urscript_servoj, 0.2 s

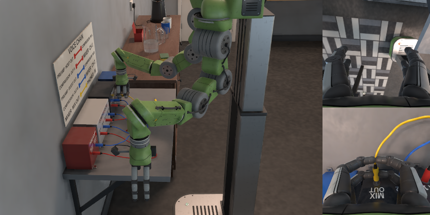R joints 23 8 33 60 132 129 25, 502 -412 52, -3 1 -100, 8 100 1, 0, tips 19 -8 131, 18 5 131, -18 10 129, -18 -12 129. L joints 54 -15 82 46 118 151 154, 330 503 211, 0 0 -100, 0 -100 0, 126, tips 18 74 147, 18 -74 147, -18 -74 147, -18 74 147. Torso joints 747. Base. Camera 236 1368 962, 2 -87 -48, -100 -1 -3
servoj([0.4098, 0.1401, 0.5795, 1.0547, 2.3085, 2.2457, 0.4330]) # right
rq_move(255) # right
set_thumb([0.019, -0.008, 0.131]) # right
set_index([0.018, 0.005, 0.131]) # right
set_middle([-0.018, 0.010, 0.129]) # right
set_ring([-0.018, -0.012, 0.129]) # right
servoj([0.9374, -0.2543, 1.4274, 0.7954, 2.0650, 2.6382, 2.6877]) # left
rq_move(0) # left
set_thumb([0.018, 0.074, 0.147]) # left
set_index([0.018, -0.074, 0.147]) # left
set_middle([-0.018, -0.074, 0.147]) # left
set_ring([-0.018, 0.074, 0.147]) # left
set_torso([0.747])
set_base([0.000, 0.000, 0.0000])

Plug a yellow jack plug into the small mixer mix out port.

servoj([0.3966, 0.2090, 0.5412, 1.0088, 2.3316, 2.2083, 0.4649]) # right
set_thumb([0.019, 0.010, 0.116]) # right
set_index([0.018, -0.022, 0.108]) # right
set_middle([-0.018, -0.014, 0.111]) # right
set_ring([-0.018, 0.013, 0.111]) # right
servoj([0.9315, -0.2470, 1.4218, 0.7922, 2.0636, 2.6373, 2.6935]) # left
